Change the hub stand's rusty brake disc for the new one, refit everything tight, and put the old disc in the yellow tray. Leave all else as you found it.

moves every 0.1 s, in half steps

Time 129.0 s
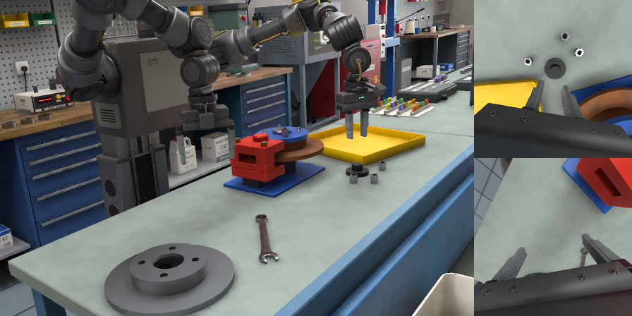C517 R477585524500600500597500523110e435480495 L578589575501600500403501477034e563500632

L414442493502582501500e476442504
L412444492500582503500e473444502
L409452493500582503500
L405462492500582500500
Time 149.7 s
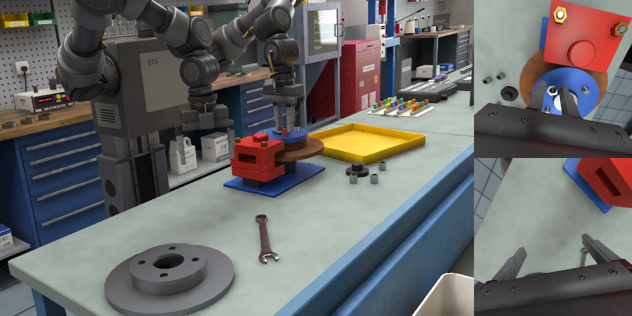C517 R477585524500600500597500523110e435480495 L529581571500600500434500575028e547480622

L500500500500610500500e487486497
L500500500500610500500
L500500500500600500500
L500498500500584500500
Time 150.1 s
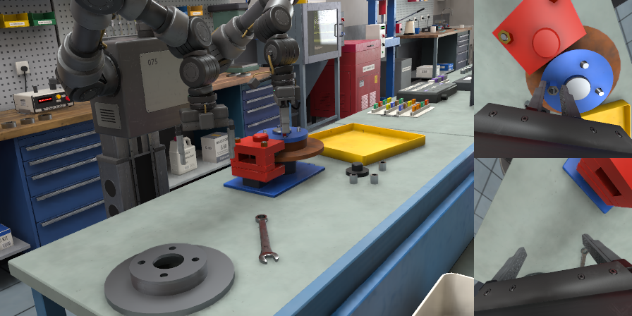C517 R477585524500600500597500523110e435480495 L529581570500600500505500600028e545478622

L500498500500550500500
L500500500500520500500
hold
L500500500500498500482
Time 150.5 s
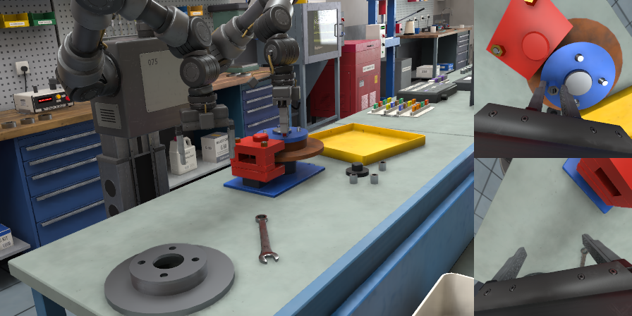C517 R477585524500600500597500523110e435480495 L529581570500600500521500598028e545477621

hold
hold
hold
hold
hold
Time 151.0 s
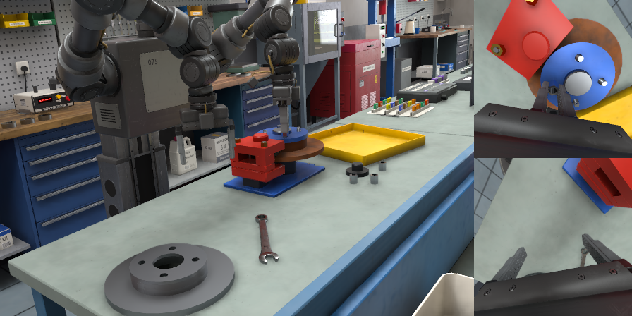C517 R477585524500600500597500523110e435480495 L529581570500600500520500598018e545477621

L500500500500464500500e499498502
L500500500500428500500
L500500500500406500500
L500500500500394500500
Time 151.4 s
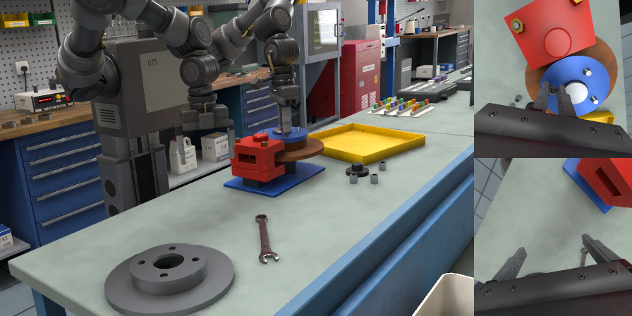C517 R477585524500600500597500523110e435480495 L529581570500600500466500594018e546478622

L500500500500390500500e509510502
L500500500500388500500
L500500500500388500500
L500500500500388500500e510510503
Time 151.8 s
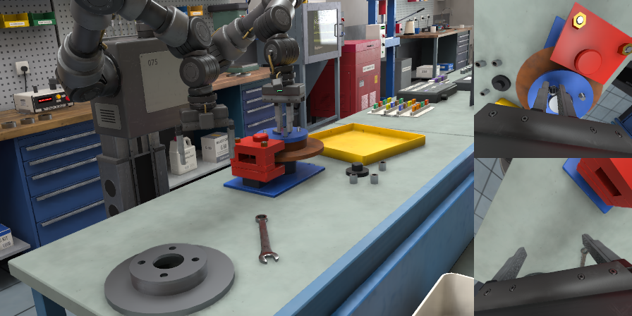C517 R477585524500600500597500523110e435480495 L529581570500600500407500537018e548481622

L500500500500388500500
L500500500500390500500
L500500500500388500500e509510502
L500500500500390500500
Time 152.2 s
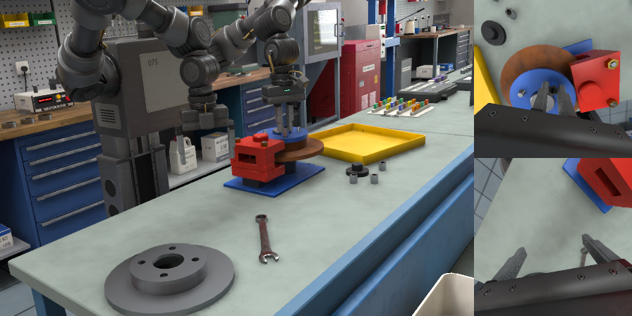C517 R477585524500600500597500523110e435480495 L529581570500600500410500457018e550483622

L500500500500388500500
L500500500500388500500
L500500500500388500500e507508501
L500500500500388500500
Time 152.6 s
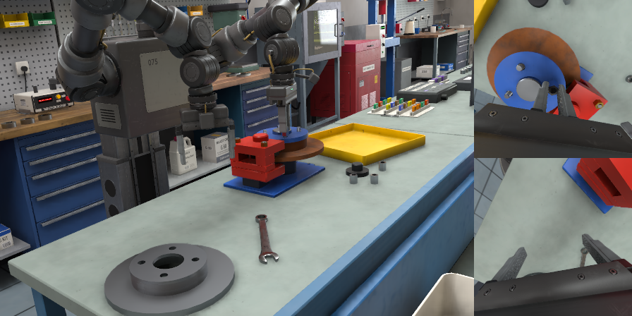C517 R477585524500600500597500523110e435480495 L529581570500600500471500404018e552486623

L500500500500388500500
L500500500500388500500e506510502
L500500500500388500500
L500500500500388500500
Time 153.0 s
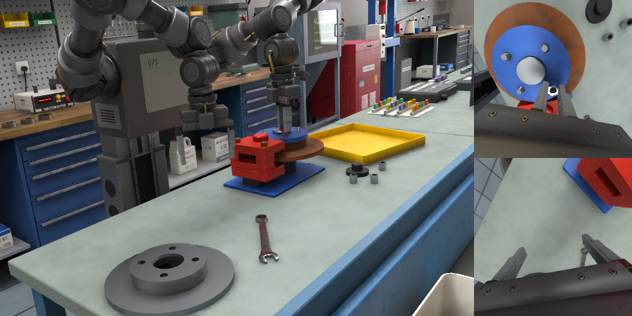C517 R477585524500600500597500523110e435480495 L529581570500600500552500415018e553488623

L500500500500388500500e507510501
L500500500500388500500
L500500500500390500500
L500500500500392500500e507510501
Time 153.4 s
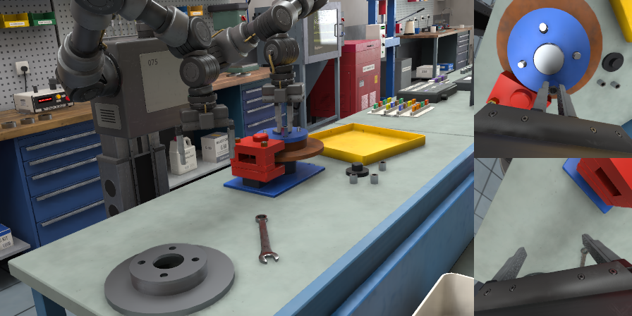C517 R477585524500600500597500523110e435480495 L529581570500600500598500481018e555491623

L500500500500398500500
L500500500500414500510
L500500500500450500500
L500500500500482500500
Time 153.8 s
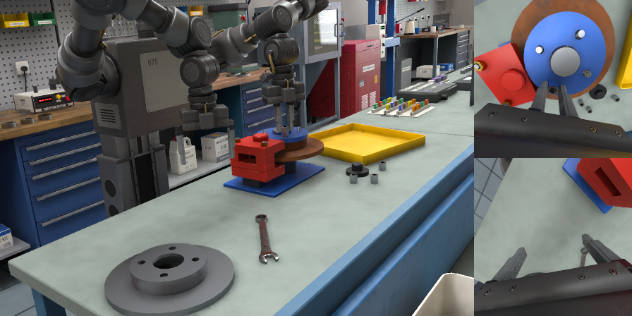C517 R477585524500600500597500523110e435480495 L529581570500600500595500531028e556493622

hold
L499500502500506500500
L499500502500536500500e498492503
L500500500500570500500
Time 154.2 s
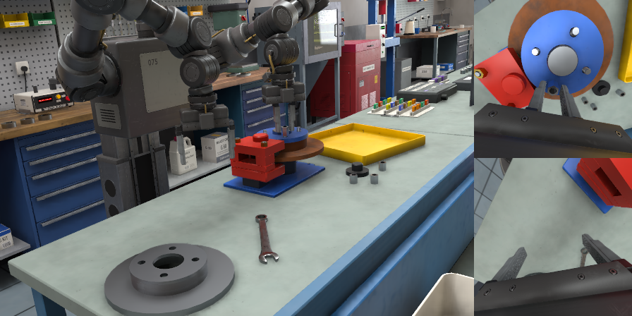C517 R477585524500600500597500523110e435480495 L529581570500600500599500514028e556492622

L500498500500594500500
L500498500500606500500e493486502
L500500500500610500500
L500500500500612500500
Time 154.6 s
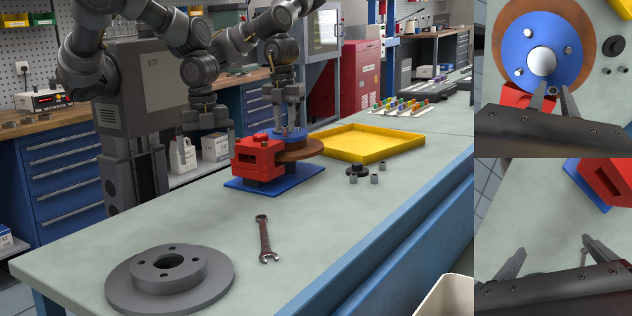C517 R477585524500600500597500523110e435480495 L529581570500600500579500439028e554490623

L500500500500612500500e493486499
L500500500500610500500
L499500502500612500500
L499500502500610500500e492486501
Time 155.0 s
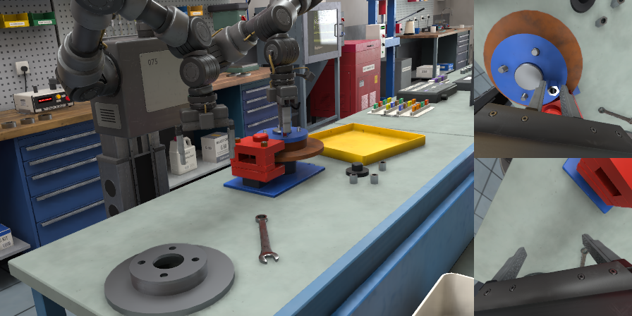C517 R477585524500600500597500523110e435480495 L529581571500600500509500400028e553488623

L500498500500612500500
L500498500500612500500
L500500500500612500500e492488501
L500500500500610500500
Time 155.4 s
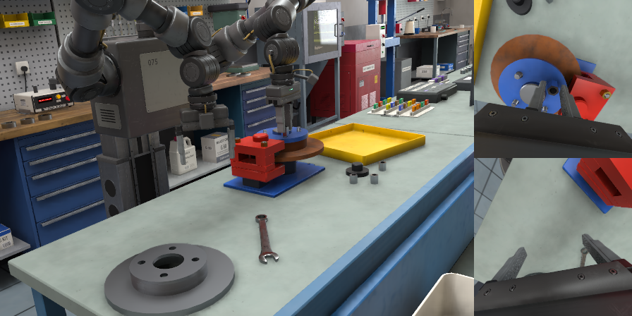C517 R477585524500600500597500523110e435480495 L529581571500600500432500427028e551485622

L500500500500612500500
L500500500499612502500e492486501
L500500500499610502500
L500498500500610500500
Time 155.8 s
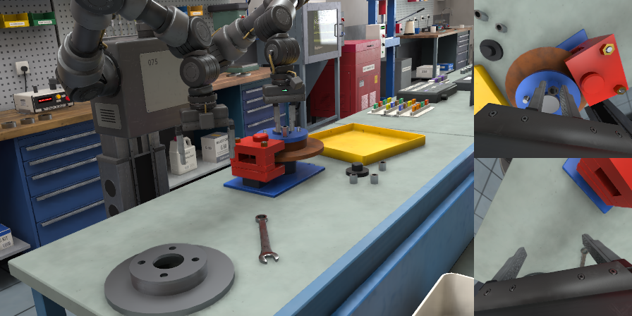C517 R477585524500600500597500523110e435480495 L529581570500600500400500501028e549482622

L500500500498610499500
L500500500500612500500e490484500
L499500502500612500500
L499498502500612500500
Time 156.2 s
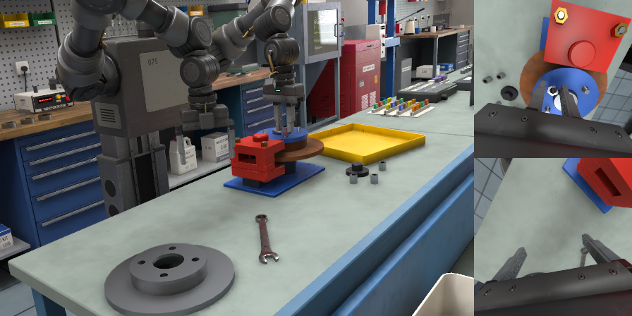C517 R477585524500600500597500523110e435480495 L529581571500600500433500574028e547480622

L500500500500612500500e487486500
L500500500500610500500
L500500500500600500500
L500498500500588500500
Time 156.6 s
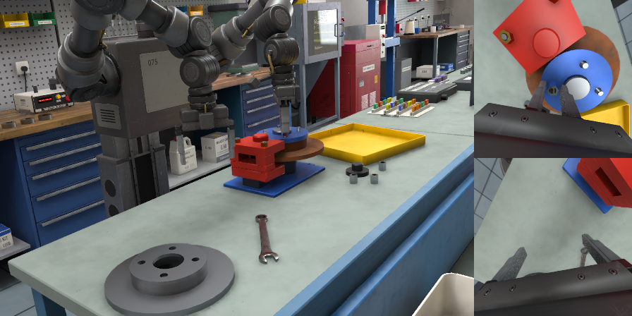C517 R477585524500600500597500523110e435480495 L529581570500600500505500600028e545477622

L500500500500552500500
L500500500
L500500500500502500500
L500500500500500500482
hold
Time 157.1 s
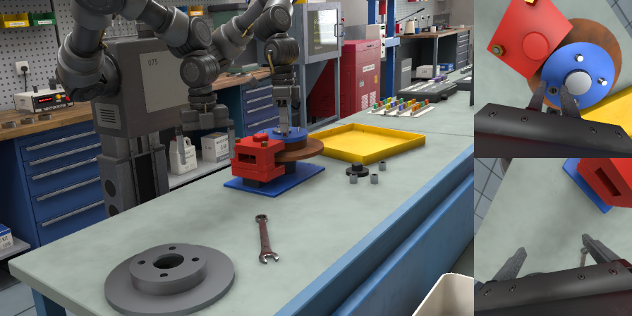C517 R477585524500600500597500523110e435480495 L529581570500600500520500598028e544477622

hold
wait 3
L500500500500500500492
hold
hold
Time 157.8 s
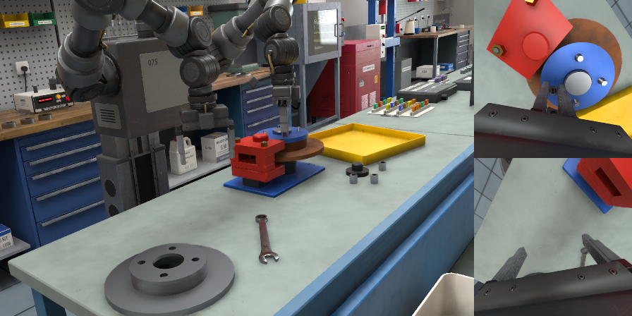C517 R477585524500600500597500523110e435480495 L529581570500600500520500598018e544477622

L500500500500476500500
L500500500500450500500e502500501
L500500500500422500500
L500500500500400500500
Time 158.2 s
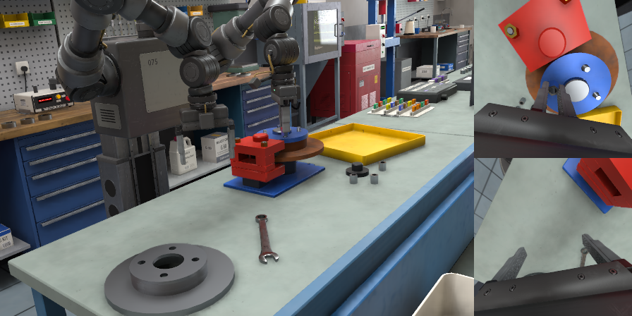C517 R477585524500600500597500523110e435480495 L529581570500600500476500597018e545477622

L500500500500392500500
L500500500500390500500e510510503
L500500500500390500500
L500500500500388500500
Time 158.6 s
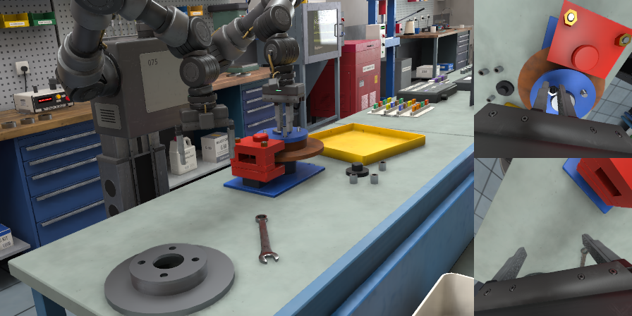C517 R477585524500600500597500523110e435480495 L529581570500600500413500549018e547480622

L500500500500388500500e510510503
L500500500500388500500
L500500500500388500500
L500500500500388500500e509510502
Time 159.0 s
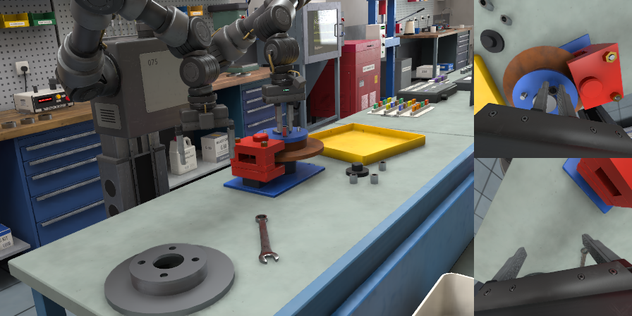C517 R477585524500600500597500523110e435480495 L529581570500600500406500467018e550483623

L500500500500388500500
L500500500500390500500
L500500500500388500500e507510501
L500500500500388500500
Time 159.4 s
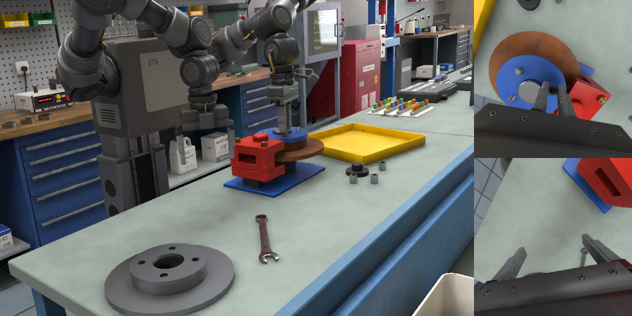C517 R477585524500600500597500523110e435480495 L529581570500600500460500408018e551485623

L500500500500388500500
L500500500500388500500e507510501
L500500500500388500500
L500500500500388500500
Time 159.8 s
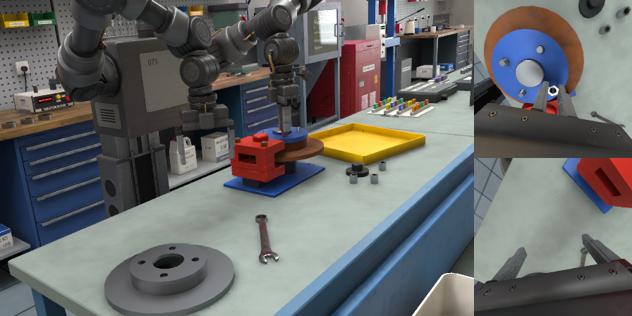C517 R477585524500600500597500523110e435480495 L529581570500600500542500409018e553488623

L500500500500388500500e507510501
L500500500500388500500
L500500500500388500500
L500500500500392500500e506510502
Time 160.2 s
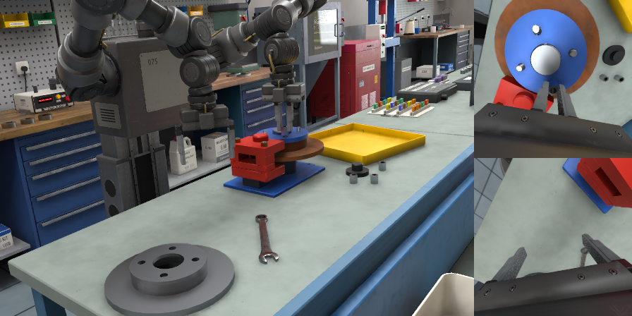C517 R477585524500600500597500523110e435480495 L529581570500600500595500470018e555491623

L500500500500414500500
L500498500500436500500
L500494500500464500500
L500490500
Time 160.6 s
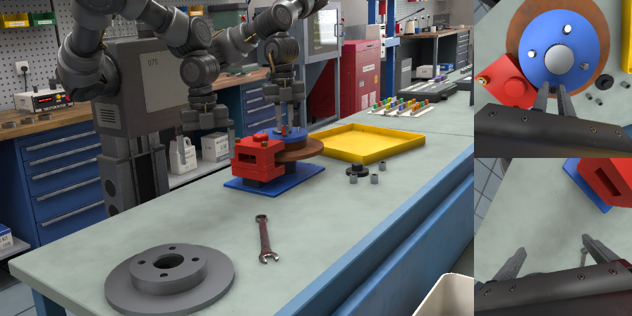C517 R477585524500600500597500523110e435480495 L529580570500600500600500509018e555492623

L500488500
L499488502
hold
L500498500
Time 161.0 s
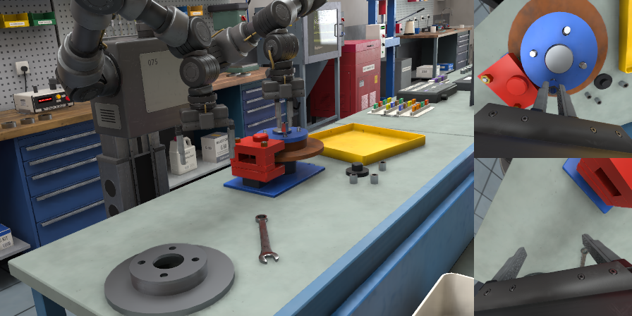C517 R477585524500600500597500523110e435480495 L529578571500600500600500509018e555490623

hold
hold
L500484500
L503470500500504500500
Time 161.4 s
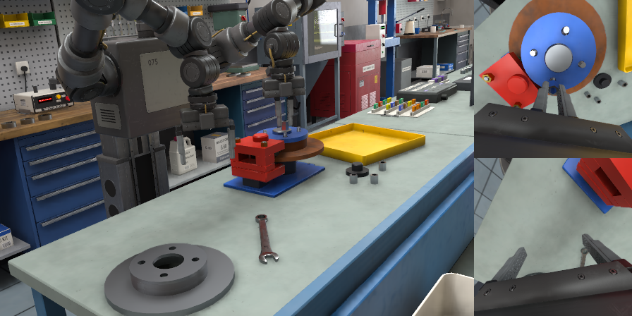C517 R477585524500600500597500523110e435480495 L529576570500600500600500508018e555490624

L516472500500514500500e489468514
L531482499500526500500e485464516
L556492493500548500500e493480515
L580502489500568500500e503496512
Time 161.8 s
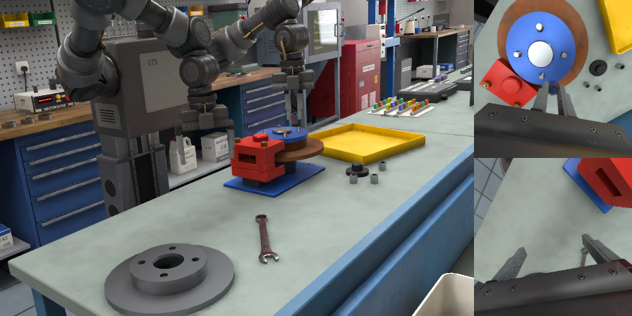C517 R477585524500600500597500523110e435480495 L538573569500600500598500481018e553484627

L597514487500582500500e512512507
L604524487498592499500
L603538489498596499500
L598548488500596497500
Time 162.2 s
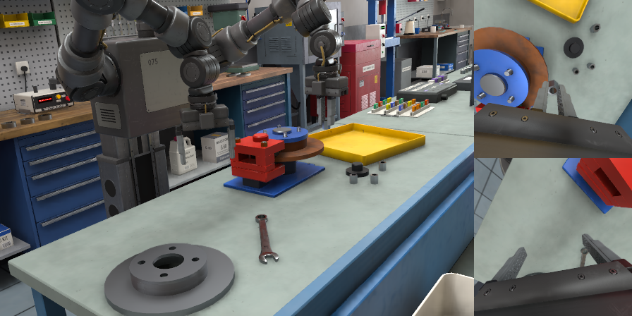C517 R477585524500600500597500523110e435480495 L560579567499600500565501424018e555488627

L594554487500594497500e516548480
L594556487498594499500e523566477
L594560490498594499500e520570475
L591558490500592497500e510568467
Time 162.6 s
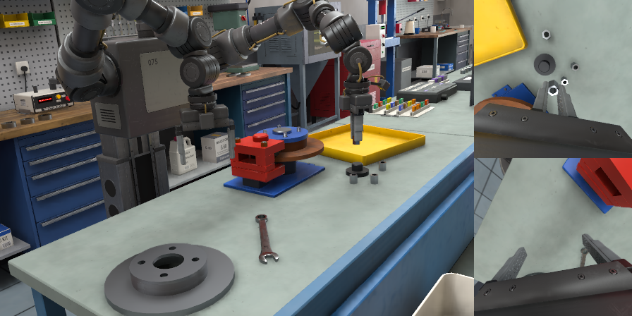C517 R477585524500600500597500523110e435480495 L580591565499600500501500400018e559500621

L587558489500588497500e505574461
L575560488500578497500e499574456
L555570492500558497500e498574463
L536576496498540499500e496576469
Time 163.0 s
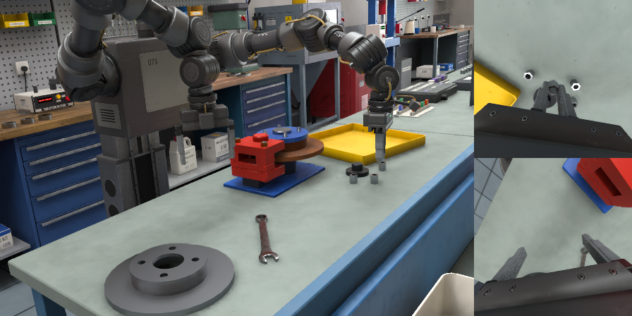C517 R477585524500600500597500523110e435480495 L595605563500600500452500412018e559516613

L518566496500520500500
L506548499
L500526500
L497514500
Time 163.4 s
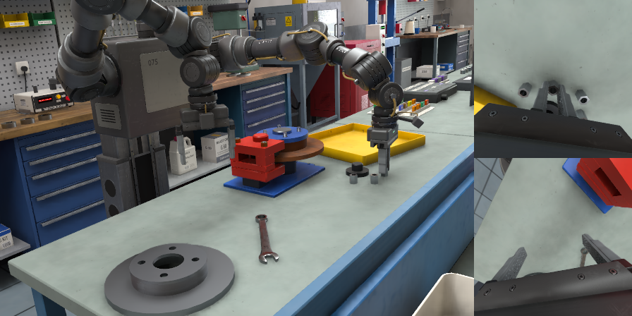C517 R477585524500600500597500523110e435480495 L597614563500600500447500415018e558525610

L498506499
L498504499500502500516
hold
hold
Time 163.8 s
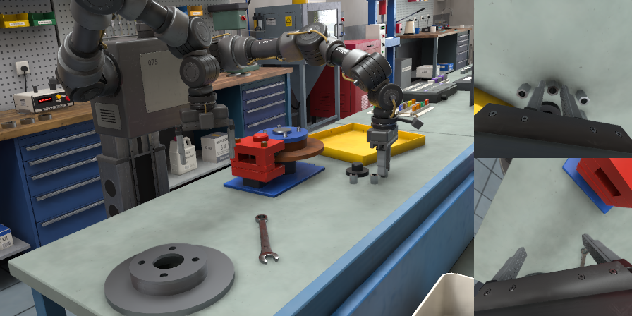C517 R477585524500600500597500523110e435480495 L596614563500600500446500416034e558526610

hold
hold
hold
R502496507500516500460e502492507 L500488500
R506492512500536500460 L500474500
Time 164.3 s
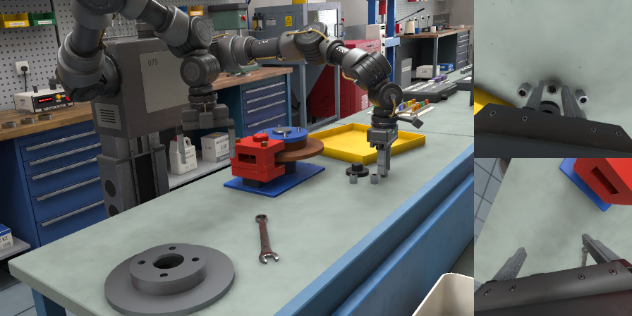C517 R477584525500600500599500515105e435479495 L596613562500600500446500416034e558525610

R510486523500564500460 L502452501
R515482532500588500460 L499432502
R519480538500602500460e520486523 L499422502
R519480538500608500462e520484526 L500424500
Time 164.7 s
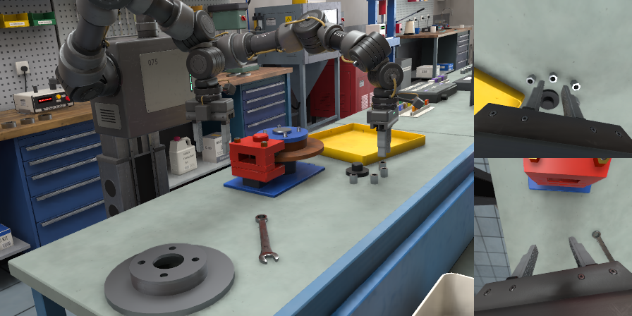C517 R481581532500600500587500451054e438478499 L596599563500600500446500416034e558516611

R519480538498610499500e519488525 L500444500
R519480538500610500500e520492523 L499464502
R519482538500610500500e520494523 L500484500
R520486539500610500500e523496523
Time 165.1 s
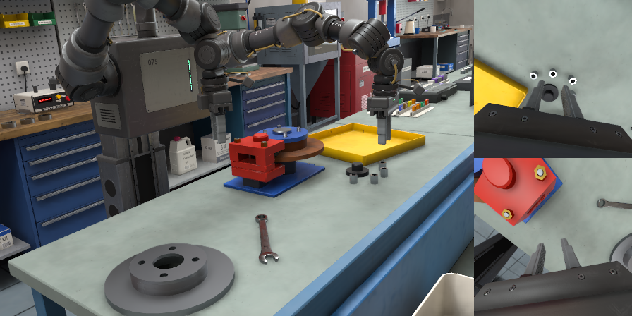C517 R485577540500600500524500403032e443475504 L596592563500600500446500416034e556511611

R519492540500610500500e527500524
R519496540500608500500e530502523
R521498542498610499500
R521498542498608499500
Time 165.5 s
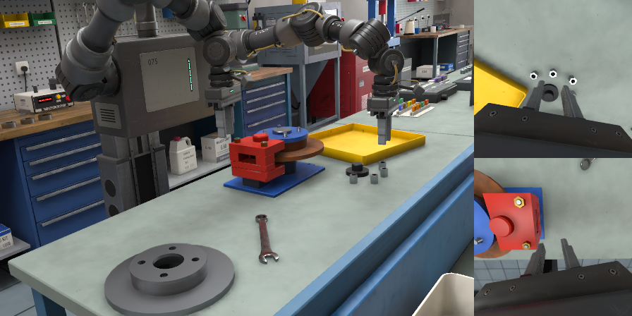C517 R489576549500600500446500416032e449476510 L596592563500600500446500416034e556511610

R521498542500610500500
R521500542500610500500e529510525
R519500540500608500500e529508528
R518500539500600500500e527508524
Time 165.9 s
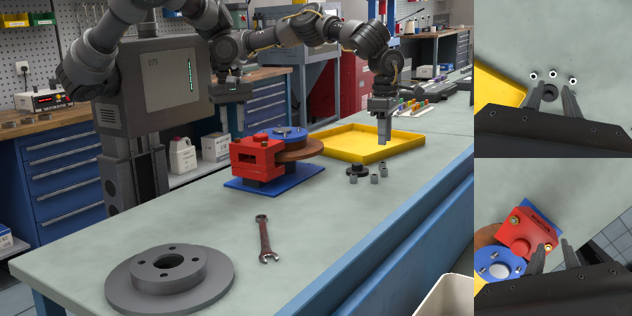C517 R493575558500600500402500481032e455478515 L597592563500600500446500416034e556511610

R514510531500582500500
R510522523500556500500
R504532511500530500500
R503534502500512500500
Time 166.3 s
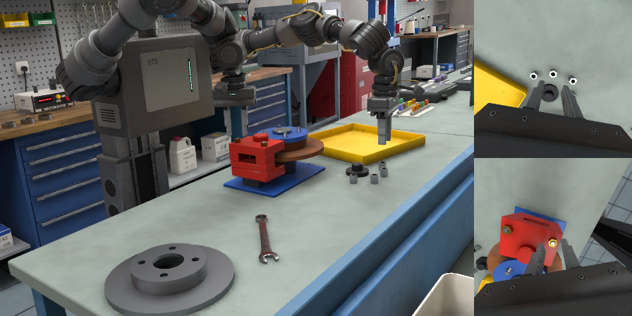C517 R495581562499600500401499517032e461482518 L597592563500600500446500416034e556511610

R500526500
R500514500
R497508500
hold
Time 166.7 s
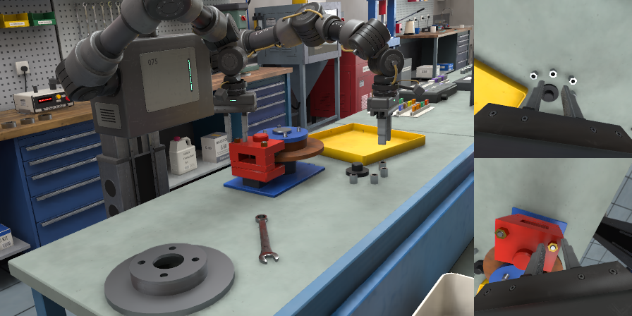C517 R495584562499600500402499517032e463485518 L596592563500600500446500416034e556511610

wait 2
R500500500
R497502500500500497477
hold
R500500500500500500500
